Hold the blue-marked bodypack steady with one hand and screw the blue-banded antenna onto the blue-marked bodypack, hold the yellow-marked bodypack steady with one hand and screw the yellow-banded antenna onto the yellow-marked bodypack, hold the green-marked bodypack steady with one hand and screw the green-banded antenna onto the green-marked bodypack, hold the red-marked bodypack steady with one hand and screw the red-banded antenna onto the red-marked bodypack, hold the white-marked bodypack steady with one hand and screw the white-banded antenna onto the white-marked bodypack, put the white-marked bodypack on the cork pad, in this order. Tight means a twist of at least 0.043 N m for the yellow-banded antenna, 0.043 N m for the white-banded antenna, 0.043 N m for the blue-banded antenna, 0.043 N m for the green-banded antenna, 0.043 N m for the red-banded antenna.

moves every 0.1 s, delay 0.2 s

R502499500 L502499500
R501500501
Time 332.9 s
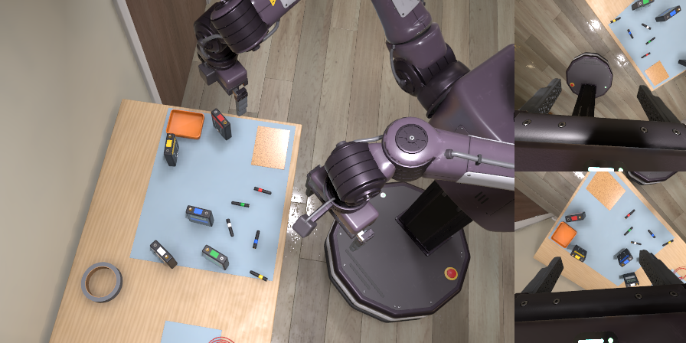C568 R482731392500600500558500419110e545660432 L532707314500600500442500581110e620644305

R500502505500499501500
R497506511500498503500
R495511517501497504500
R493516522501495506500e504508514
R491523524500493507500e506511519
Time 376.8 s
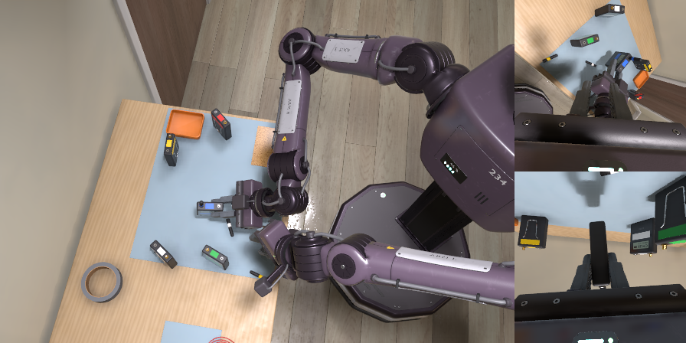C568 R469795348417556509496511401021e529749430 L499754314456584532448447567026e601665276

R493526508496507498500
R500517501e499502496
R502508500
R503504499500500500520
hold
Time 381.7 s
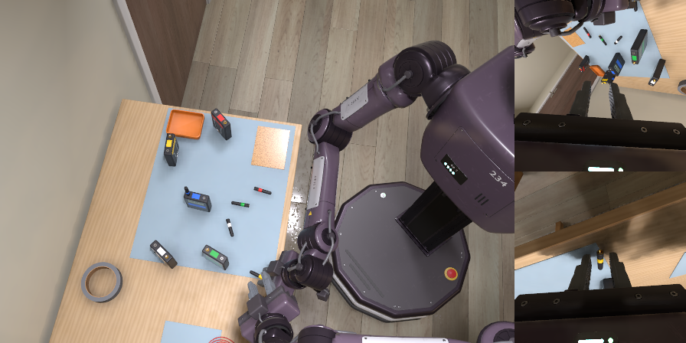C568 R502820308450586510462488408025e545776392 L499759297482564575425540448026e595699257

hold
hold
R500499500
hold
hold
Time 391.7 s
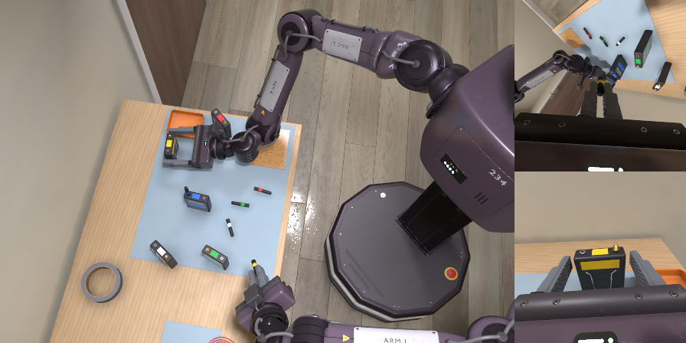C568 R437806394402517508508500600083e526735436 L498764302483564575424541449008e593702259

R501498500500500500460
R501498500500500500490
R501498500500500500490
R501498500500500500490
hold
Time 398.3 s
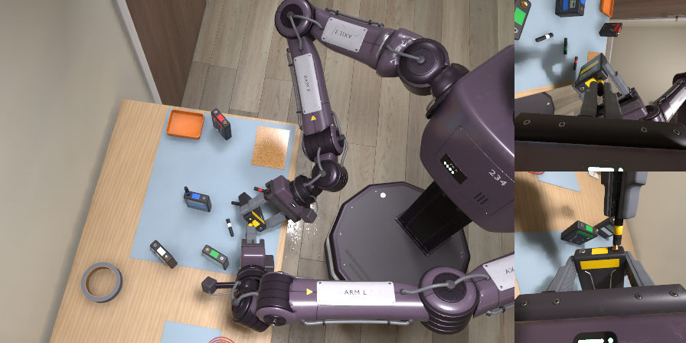C568 R495781335420552469440426531064e524728437 L495768325496554584506416554008e580713280

L506499501500499500500
L506500502501496502500
L507501502501494504500
L507501501501493505500
L505499500501493505500
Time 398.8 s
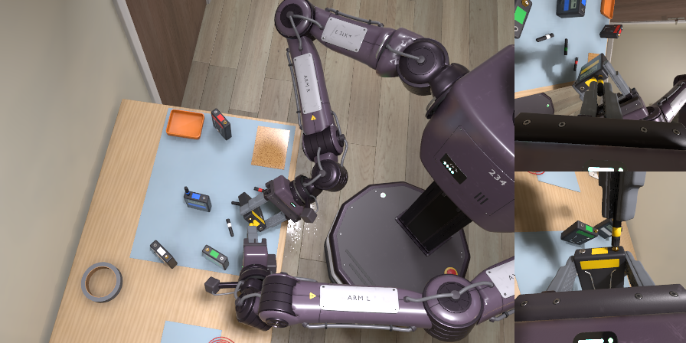C568 R495781335420552469440426531064e524728437 L496768325492554584506416554008e582714275

L503498501501495503500
L502500503499500504500
L501501503495512520500
L502500502491523537500
L503500501490528544500
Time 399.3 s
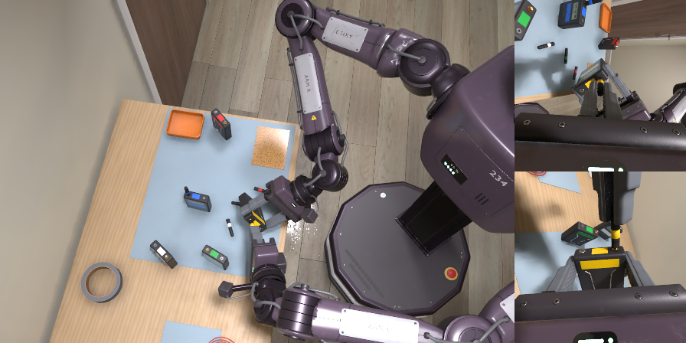C568 R495781335420551469440426531064e524727437 L497768325480552583508416554008e589720264

L503499501490527542500
L503498500494517526500
L503497499498506509500
L504498498
L504497497
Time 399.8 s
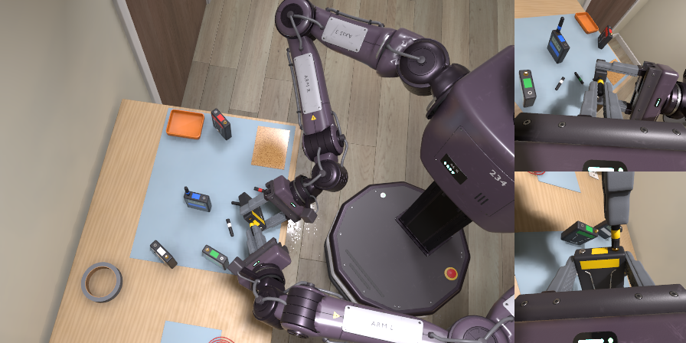C568 R495781335420551469440426531064e524727437 L496768326481552583575453547008e590715261

hold
hold
hold
L502500500496512520504
L502501502491524539500
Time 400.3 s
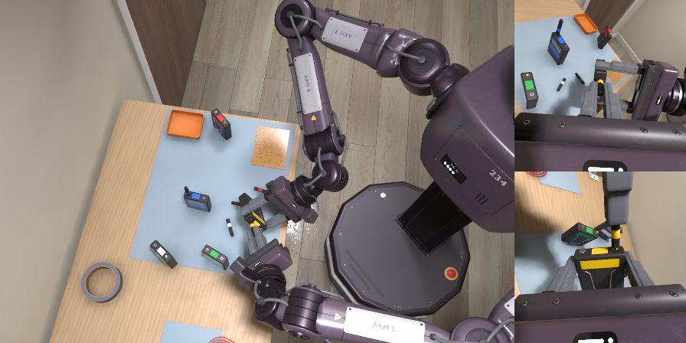C568 R495780334420551468440426531064e524727437 L497768325480552583576455546008e590715261

L502500502489528545500
L502499501489529546500
L503499501489529547500
L503499500489529546500
L503499500489529546500e497488505
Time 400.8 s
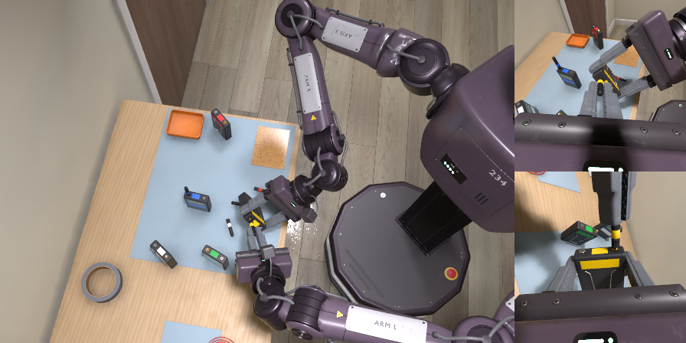C568 R495781335420551469440426531064e524727437 L496769326480551583596526507008e591712260

L503499501489529546500
L503499501488529546500
L503499501488529546500
L503499500489529546500
L503499500489529546500
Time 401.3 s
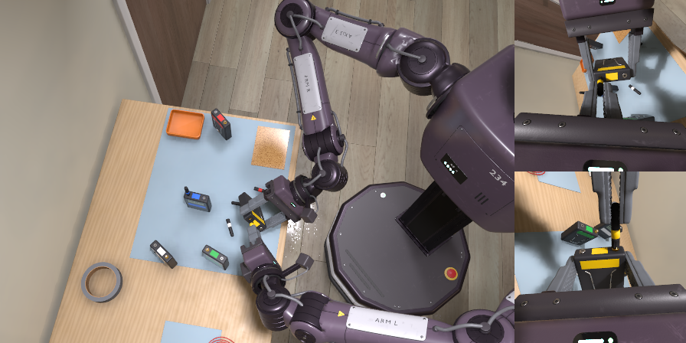C568 R495781335420551469440426531064e524727437 L496769326480552583532584456008e590705262

L503499500488529546500
L503499501488529546500e496501504
L503499501489530546500e499506501
L503500500489530546515
L503500500489529546512e499504502
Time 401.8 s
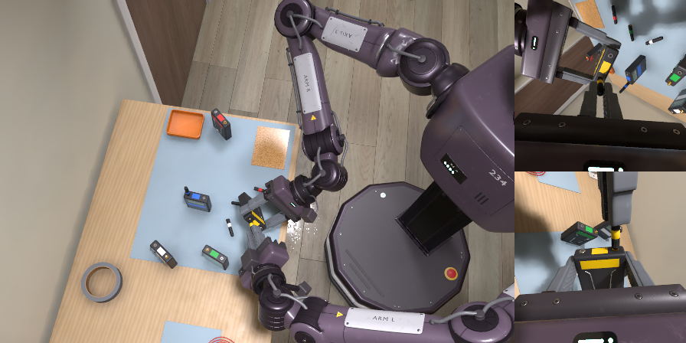C568 R495781335420551469440426531064e524727437 L496768326479552583436557449008e589702264

L503499500489527543500
L503499500493517526500e498503502
L503499501498504506500
L502499499504489481500
L501498499509477462500
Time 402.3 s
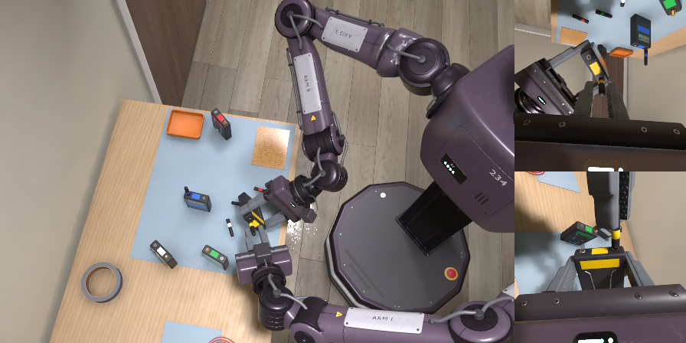C568 R495781335420552469440426531064e524727437 L497769326480552583402495480020e588703264

L501499499511471454500
L502500500511470453500
L503499500511471453500
L502499500511471453500
L501499500511471453500
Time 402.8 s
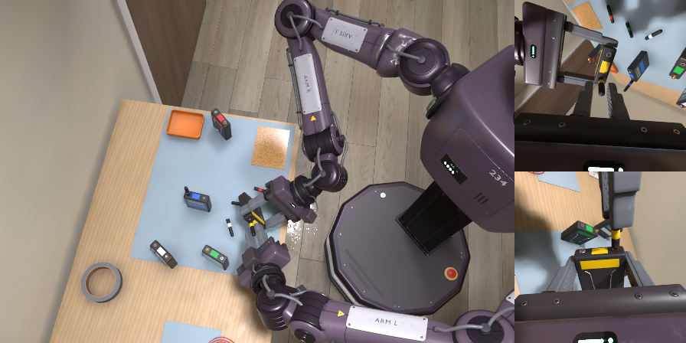C568 R495781335420552469440426531064e524727437 L497769326480552583444563447020e590706261

L502499500511471454500
L502499499511471454500
L502499499511471453500
L502499500511471453500
L501499501511471453500
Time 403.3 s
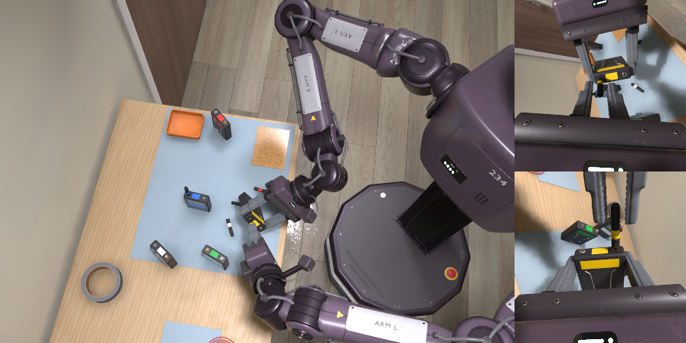C568 R495781335420552469440426531064e524727437 L497769326480551583544581461020e591712260

L502499500511471453500
L502499500511471453500
L502499500511471454500
L502499501511471454500
L502499501512471453500
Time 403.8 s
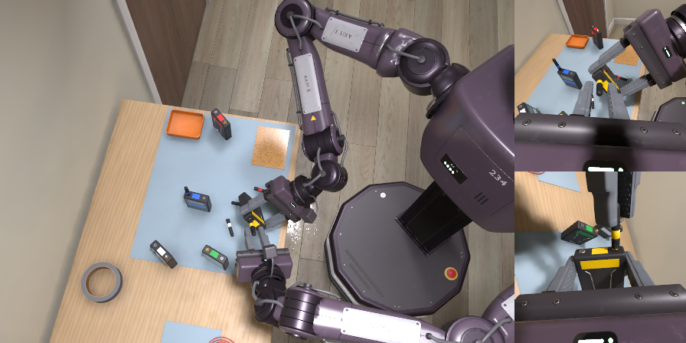C568 R495781335420552469440426531064e524727437 L497769326480552583598511516020e589719262

L502499500512471453500e494505510
L503500500511471453500
L503499500511471453500
L503499501512471453500
L502499501512471453500e494502511
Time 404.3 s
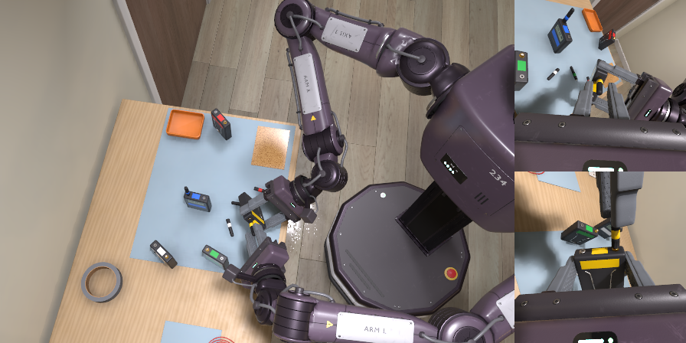C568 R495781335420552469440426531064e524727437 L497769326480552583547430555020e588724266

L503499500511472453500e496497508
L503499499511471453493e497498505
L503499501511471453500
L503499501511473457500
L503499501507483473500
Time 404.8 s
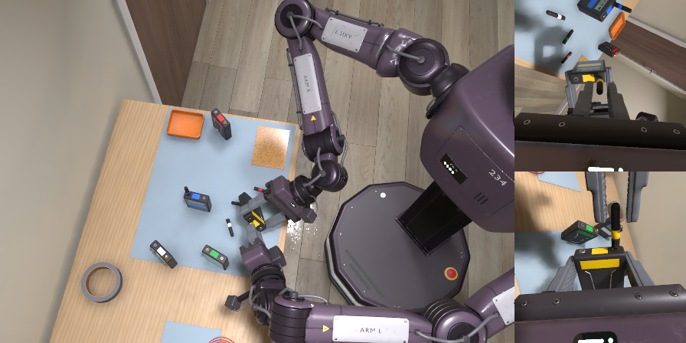C568 R495781335420552469440426531064e524728437 L496769326480552583445424535020e586726269

L503499500502494491495
hold
L503499500500500501497
hold
hold
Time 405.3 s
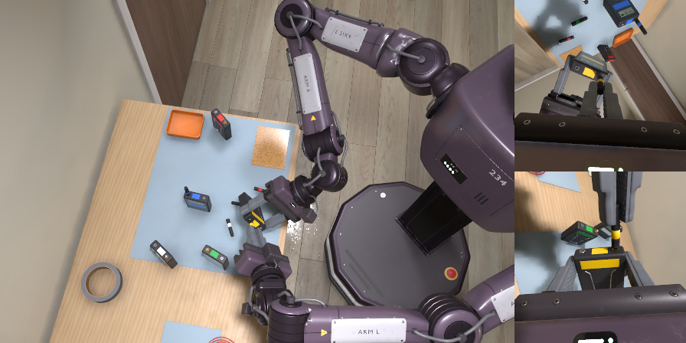C568 R495781335420552469440426531064e524727437 L496769326480552583418445515008e585727272

L502499500495512520500
L503499500490525540500
L503499500489529547500e502490492
L503499500489529547500
L503498499488529548500
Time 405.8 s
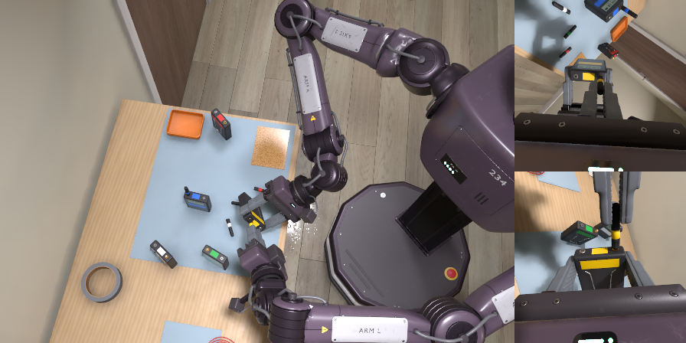C568 R495781335420552469440426531064e524727437 L496769326480552583451421537008e586727270

L502498500488529548500
L502499500489529547500
L502499500489529547500
L502498501488529547500
L503498500488529547500
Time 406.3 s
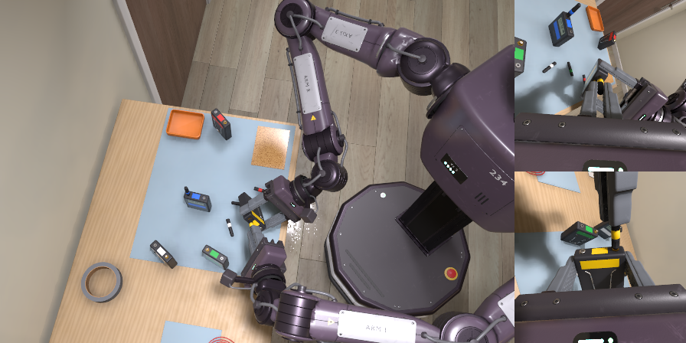C568 R495781335420551469440426531064e524727437 L497769326480551584553434553008e588722265

L503498501489529547500
L503499501489529547500
L502499501489529547500
L503499501488529547500
L503499501488529547500
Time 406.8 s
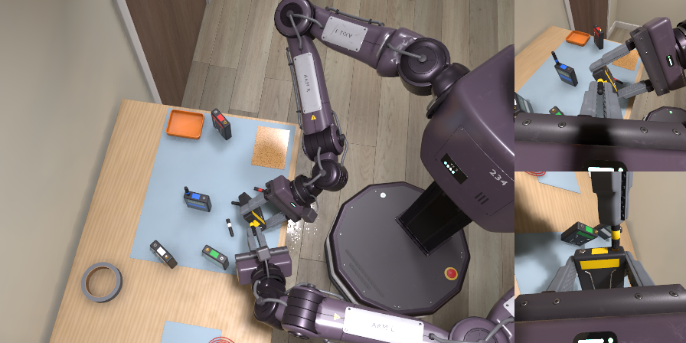C568 R495781335420551468440426531064e524726437 L496769325480551583598517513008e590716261

L503499501489529547500
L503499501489530547500
L503499501488530547500e497487505
L503499501488529547500
L503500501489529547500
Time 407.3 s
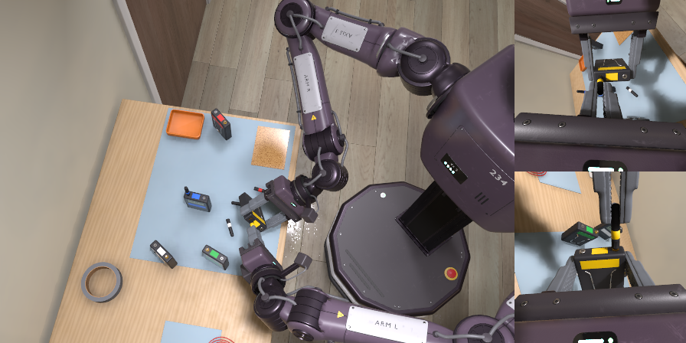C568 R495781335420551468440426531064e524726437 L496768325480552583539582458008e591710260

L503500501489530547500
L503500501488529546500
L503499501489529547500
L503499501489530547500
L503500501488529546500e496501505
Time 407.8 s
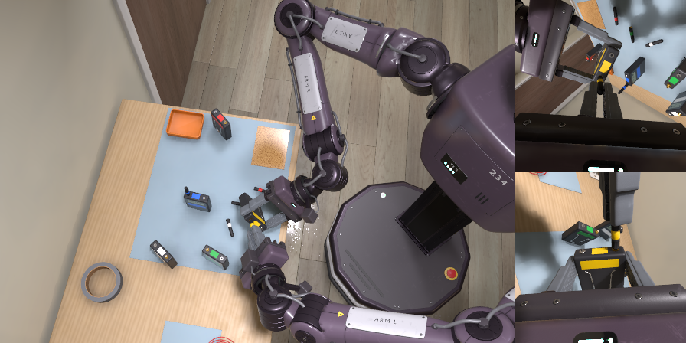C568 R495781335420552468440426530064e523726437 L496768326480552583439559448008e590704262

L502500500488529547512
L502499500489530547500e498505503
L502499500489528543500
L502499500494517527500e499505501
L502500500499503506500
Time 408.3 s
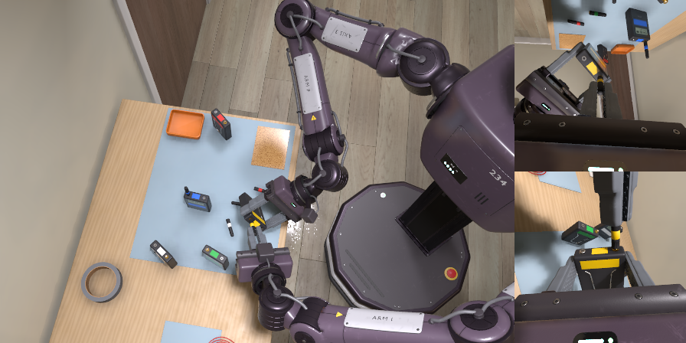C568 R495781335420552469440426531064e524727437 L497768326480551583404474493008e588702265

L501499499504488482500
L501498500509477463500
L502499500511473455500
L502500500511472454500
L501499500510472455500
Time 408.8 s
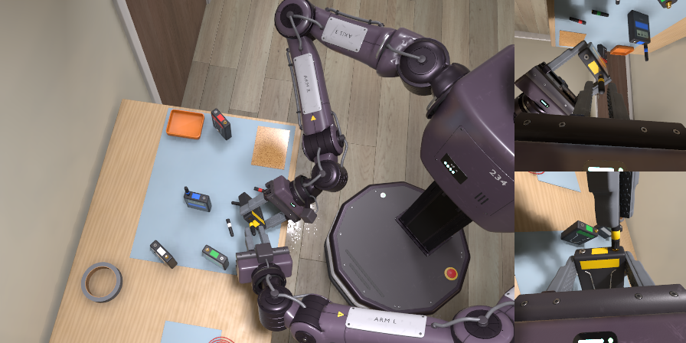C568 R495781335420552469440426531064e524727437 L497768326480551584402497479020e589704263

L502499500510472455500
L502499500511471455500
L502499500511471455500
L501499500511472454500
L501499500511472454500
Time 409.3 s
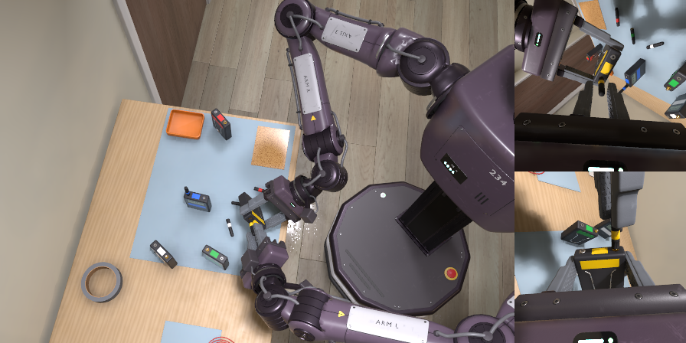C568 R495781335420552469440426531064e524727437 L497769326480551583459573445020e591709260

L502499500511472455500
L502499500511472455500
L502499499510472455500
L502499500510473455500
L502499501511472455500
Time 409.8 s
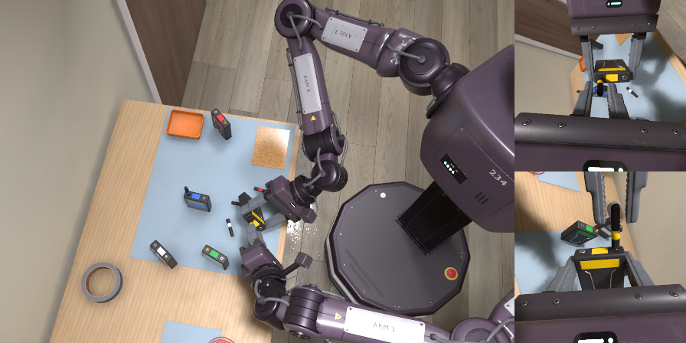C568 R495781335420552469440426531064e524727437 L497769326480551583557575467020e590715260

L502499501511472454500
L502499500511472454500e495506510
L502499500511472455500
L502499500511472455500
L503499500511472455500
